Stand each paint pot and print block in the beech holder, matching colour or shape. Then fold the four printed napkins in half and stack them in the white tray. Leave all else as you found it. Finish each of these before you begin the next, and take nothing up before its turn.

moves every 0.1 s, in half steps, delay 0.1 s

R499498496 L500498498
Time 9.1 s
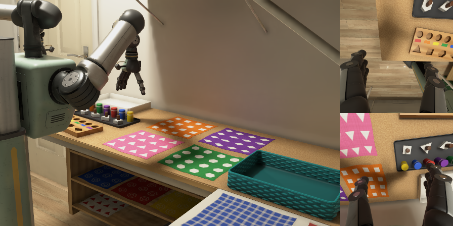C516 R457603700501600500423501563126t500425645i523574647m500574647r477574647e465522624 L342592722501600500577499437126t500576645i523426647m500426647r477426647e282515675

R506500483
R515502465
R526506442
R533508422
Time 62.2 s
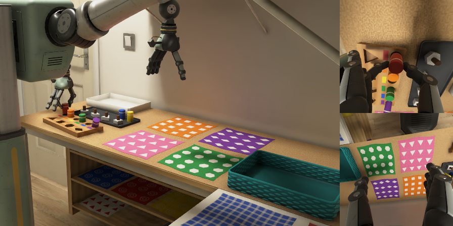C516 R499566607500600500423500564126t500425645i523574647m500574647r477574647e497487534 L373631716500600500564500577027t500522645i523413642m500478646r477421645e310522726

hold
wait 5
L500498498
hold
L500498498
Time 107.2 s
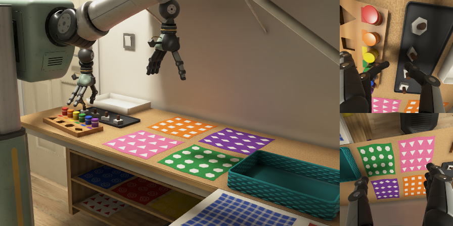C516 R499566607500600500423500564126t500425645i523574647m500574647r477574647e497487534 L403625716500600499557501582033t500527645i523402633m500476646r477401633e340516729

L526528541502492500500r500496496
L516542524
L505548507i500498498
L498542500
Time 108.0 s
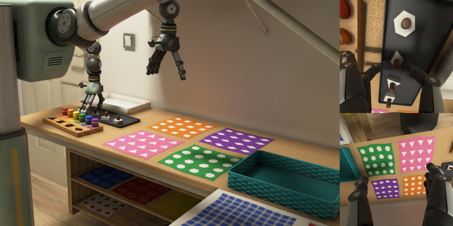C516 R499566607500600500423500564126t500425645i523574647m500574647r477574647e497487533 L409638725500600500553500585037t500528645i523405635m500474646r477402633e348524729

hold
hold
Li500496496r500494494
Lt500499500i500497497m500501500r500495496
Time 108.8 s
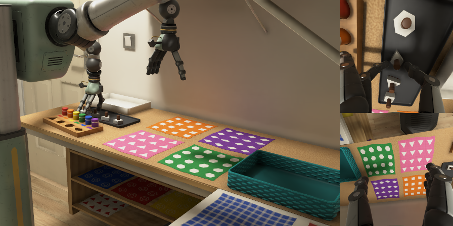C516 R499566607500600500423500564126t500425645i523574647m500574647r477574647e497487534 L409638726500600500553500585031t500526645i523401632m500477646r477398630e348524729

Lt500496500m500505500
Lt500496500m500505500
Lt500496500m500505500
Lt500496500m500505500
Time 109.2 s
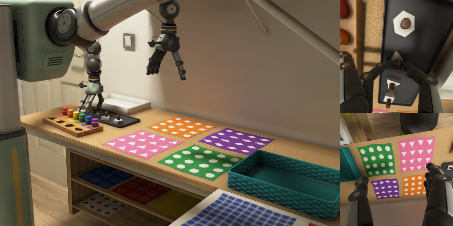C516 R499566607500600500423500564126t500425645i523574647m500574647r477574647e497487534 L409638726500600500553500585021t500521644i523401632m500483646r477397629e348524729

Lt500496500m500505500
Lt500496500m500505500
Lt500501500m500501499
Lt500498499m500506497r500501501
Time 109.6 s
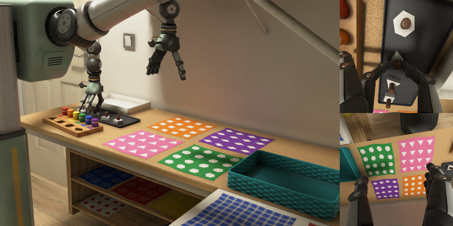C516 R499566607500600500423500564126t500425645i523574647m500574647r477574647e497487534 L409638726500600500553500585013t500518645i523401632m500487647r477397629e348524729

Lt500494498i500501500m500510496r500504503
Lt500492497i500504503m500512495r500507506
Lt500492497i500506504r500506505
Lt500492497i500504503r500506505
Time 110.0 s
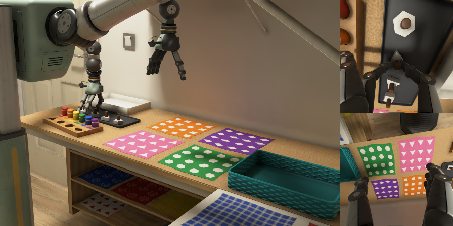C516 R499566607500600500423500564126t500425645i523574647m500574647r477574647e497487534 L409638726500600500553500585011t500518644i523405636m500489646r477401632e348524729

Li500502501r500506505
Lr500507505
L496496501i500499499
L496480501
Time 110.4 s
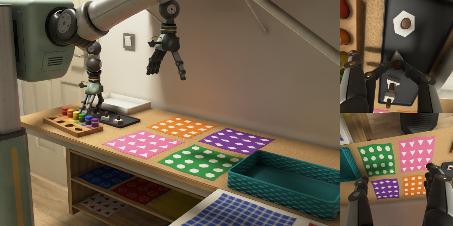C516 R499566607500600500423500564126t500425645i523574647m500574647r477574647e497487534 L409638726500600500553500585011t500517644i523413642m500489646r477408638e348524729

L498462498i500497498r500502501
L498442498
L497430494r500503501e492458497
L495440477500504500500r500504502
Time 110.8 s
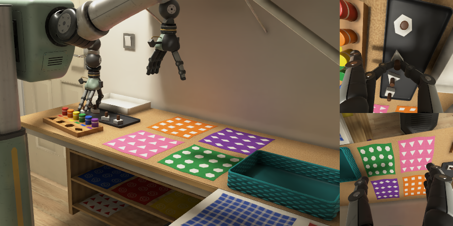C516 R499566607500600500423500564126t500425645i523574647m500574647r477574647e497487534 L408630726500600500553500585011t500517644i523415643m500489646r477412641e345520729

L493458452500508500500r500505503
L493478436500508500500r500505503
L490494429500510500500
L489498425500512500500
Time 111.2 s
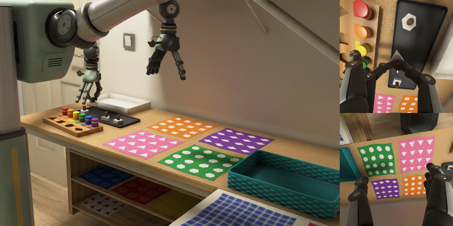C516 R499566607500600500423500564126t500425645i523574647m500574647r477574647e496487533 L408621717500600501556500583011t500517644i523415642m500489646r477417643e344514729

L491498423498512500500
L491500423498510500500
L489500425500510500500e532500495
L489498425500512498500e535498493
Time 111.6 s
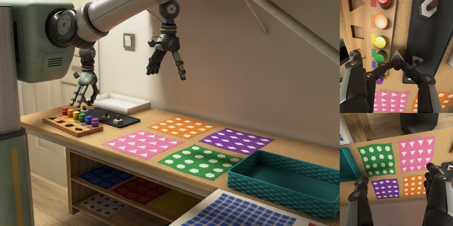C516 R499566607500600500423500564126t500425645i523574647m500574647r477574647e496487534 L406621700500600500563500578011t500517644i523415642m500489646r477419644e348514728

L491500424500512498500
L491500424500510500500
L489498425500510500500
L489498425498510500500
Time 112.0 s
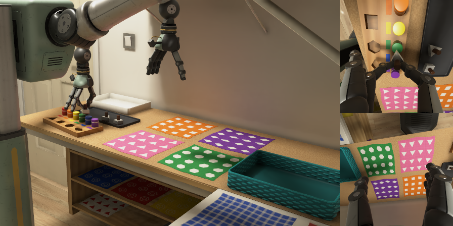C516 R499566607500600500423500564126t500425645i523574647m500574647r477574647e497487534 L405621683501600501570499572011t500517644i523415642m500489646r477419644e357515726

L489500425498512500500
L489504427500512500500
L490512431500510498500e563514473
L491530455500506500500
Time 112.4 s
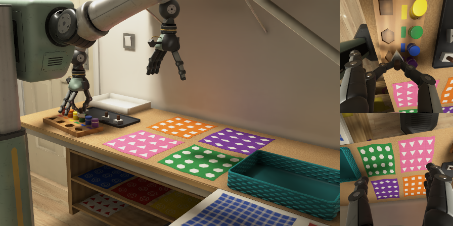C516 R499566607500600500423500564126t500425645i523574647m500574647r477574647e497487534 L403621667501600500576499566011t500517644i523415642m500489646r477419644e370517722

L493546479
L495542493
L496530499
L496514499500500498500
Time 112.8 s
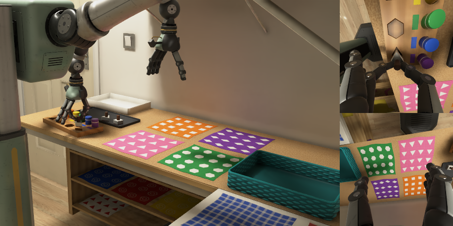C516 R500566607500600500423500564126t500425645i523574647m500574647r477574647e497487534 L402630660500600501577499564011t500517644i523415642m500489646r477419644e377524719

hold
hold
hold
hold
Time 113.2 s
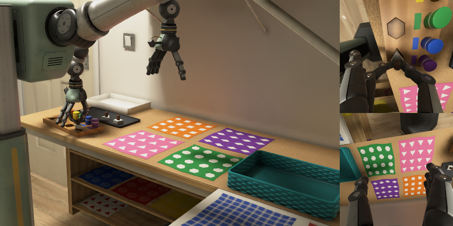C516 R499566607500600500423500564126t500425645i523574647m500574647r477574647e497487534 L402632660501600500577499563011t500517644i523414642m500489646r477419644e377526719

L498502502
hold
L498504500
L498504500
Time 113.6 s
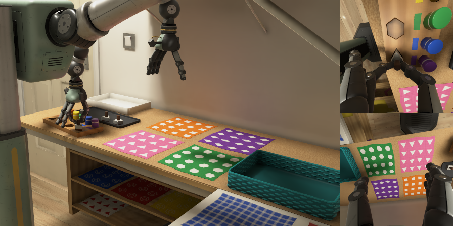C516 R499566607500600500423500564126t500425645i523574647m500574647r477574647e497487534 L402632660501600500577499564011t500517644i523414642m500489646r477419644e376526719

hold
L498502500
hold
hold
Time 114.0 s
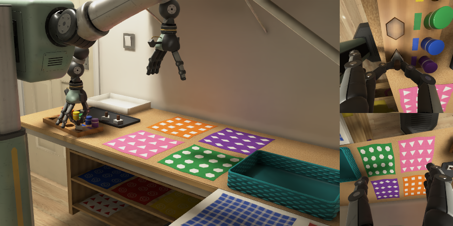C516 R500566607500600500423500564126t500425645i523574647m500574647r477574647e497487534 L402633660501600500577499563011t500517644i523414642m500489646r477419644e376527719

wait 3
L496500499
L496502499
L498504498
L498504500
L498506500
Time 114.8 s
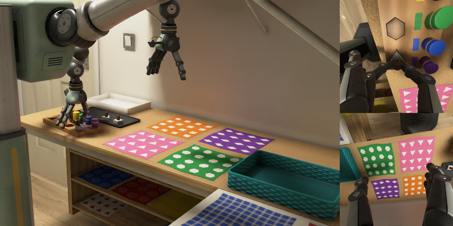C516 R499566607500600500423500564126t500425645i523574647m500574647r477574647e497487534 L402634660501600500577499563011t500517644i523414642m500489646r477419644e376527719

L498508498
L498508498
L498508500
L498508500
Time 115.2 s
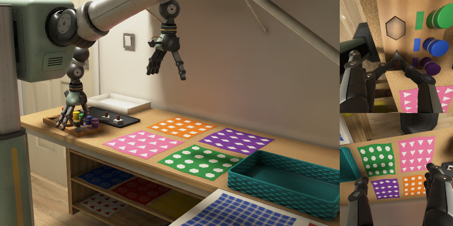C516 R499566607500600500423500564126t500425645i523574647m500574647r477574647e497487534 L402635660501600500577499563011t500517644i523414642m500489646r477419644e377529719

L496508501
hold
L496502501
hold
hold
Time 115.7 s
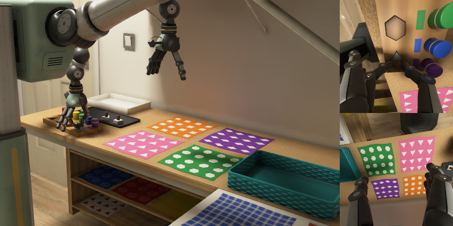C516 R499566607500600500423500564126t500425645i523574647m500574647r477574647e497487534 L402637660501600500577499563011t500517644i523414642m500489646r477419644e376530719

Lt500494498i500498499m500508498
Lt500498499i500499500m500503499
Lt500501500m500499500
Li500501500
Lt500501500
L498500498t500501500m500499500
Lt500503500i500496497m500497500r500499499
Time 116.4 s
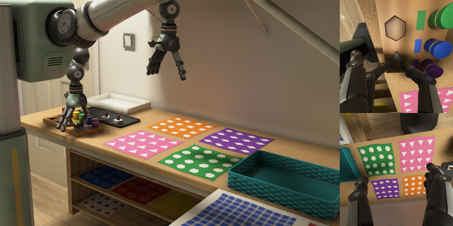C516 R500566607500600500423500564126t500425645i523574647m500574647r477574647e497487534 L402637660501600500577499563014t500519644i523417644m500487646r477419644e376530719

Lt500508500i500494496m500490500r500492495
Lt500511500i500488492m500488500r500487492
Lt500508500i500482487r500487491
Lt500504500i500485489r500487491
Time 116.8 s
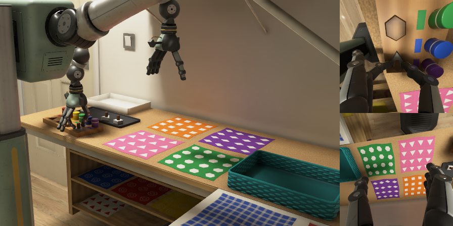C516 R500566607500600500423500564126t500425645i523574647m500574647r477574647e497487534 L402637660501600501577499563028t500525644i523417644m500479646r477413640e377530719

Lt500500501i500490493r500490492
Lm500499500
Lt500499500r500498498
Li500496497r500496496
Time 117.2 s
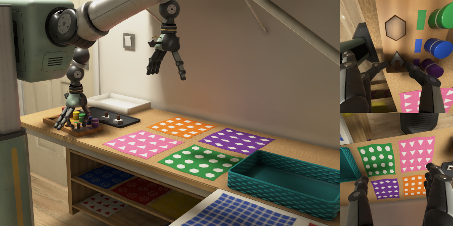C516 R499566607500600500423500564126t500425645i523574647m500574647r477574647e497487534 L402637660501600500577499563037t500529645i523405636m500474646r477401632e377530719

Li500496497r500496496
Li500496496
Li500496496
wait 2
L498482500r500496496
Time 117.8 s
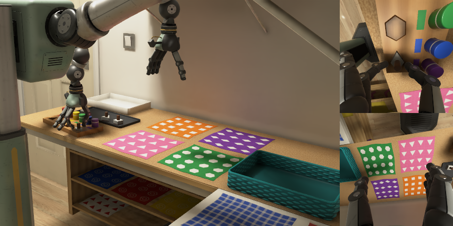C516 R499566607500600500423500564126t500425645i523574647m500574647r477574647e497487534 L402637660501600500577499563036t500528645i523402633m500474646r477402633e377530719

L498462502
L501446508500498500500
L505442518500496500500e483448509
L514462538500490500500r500496496e471458512
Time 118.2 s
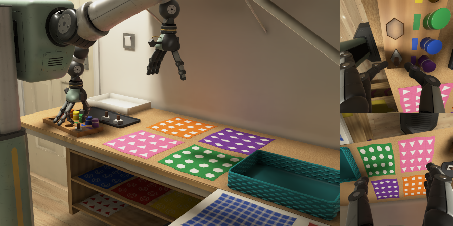C516 R500566607500600500423500564126t500425645i523574647m500574647r477574647e497487534 L402630661501600500577499564036t500528645i523402633m500474646r477402633e375525720

L524486557500484500500
L528498567500482500500
L528498567500480500500
L528498567500480500500r500496496
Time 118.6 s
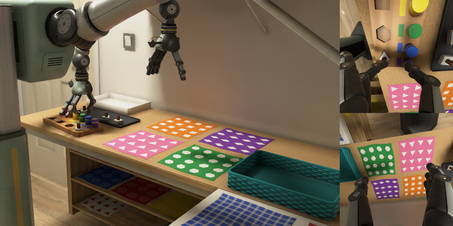C516 R499566607500600500423500564126t500425645i523574647m500574647r477574647e497487534 L407625672501600500570499572036t500528645i523402633m500474646r477402634e368519723

L530498566500482500500
L530500564500482500500
L530500564500482500500e488494504
L528500565500482500500r500496497
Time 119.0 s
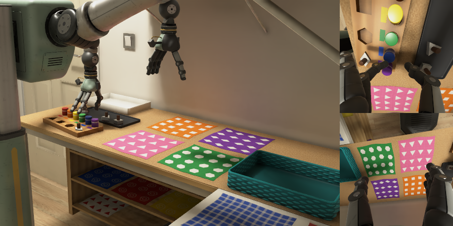C516 R499566607500600500423500564126t500425645i523574647m500574647r477574647e497487534 L414625687500600500559500581036t500528645i523402633m500474646r477403634e362518725

L528498567500482500500
L528500567500482500500
L528502565502482500500r500496496
L525510561502482500500
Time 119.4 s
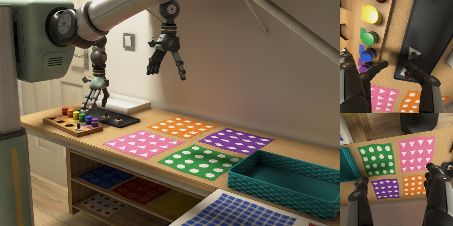C516 R499566607500600500423500564126t500425645i523574647m500574647r477574647e497487534 L420625702500600500547500588036t500528645i523402633m500474646r477401632e360518726

L521522549500484500500r500496497
L512540531r500497498
L501550510r500497497e514526498
L498542500
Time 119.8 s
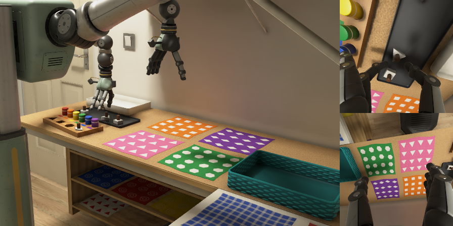C516 R500566607500600500423500564126t500425645i523574647m500574647r477574647e497487533 L425631713499600500537501593036t500528645i523402633m500474646r477398630e363522725

L498526498r500498498
L498514498
hold
hold
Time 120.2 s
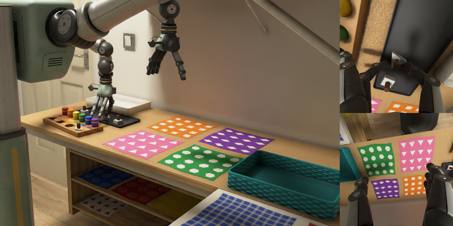C516 R499566607500600500423500564126t500425645i523574647m500574647r477574647e497487533 L425638713500600500537500593036t500528645i523402633m500474646r477399631e364525725

hold
Lt500497500m500503500r500498498
Lt500496500m500504500
Lt500496500m500504500
Lt500496500m500504500r500498498
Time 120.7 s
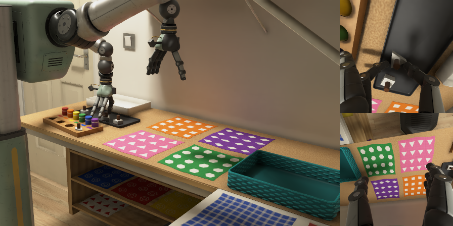C516 R499566607500600500423500564126t500425645i523574647m500574647r477574647e497487533 L425638713500600500537500593031t500525645i523402633m500477646r477399631e364525725

Lt500496500m500504500
Lt500496500m500504500
Lt500496500m500504500
Lt500496500m500504500
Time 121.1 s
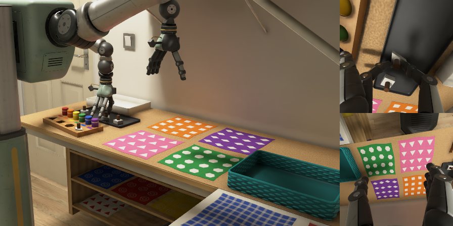C516 R499566607500600500423500564126t500425645i523574647m500574647r477574647e497487533 L425638713500600500537500593022t500521645i523402633m500481646r477400631e364525725

Lt500496500m500504500
Lt500496500m500504500
Lt500496500m500504500
Lt500496500m500504500
Lt500498499m500504498r500498498
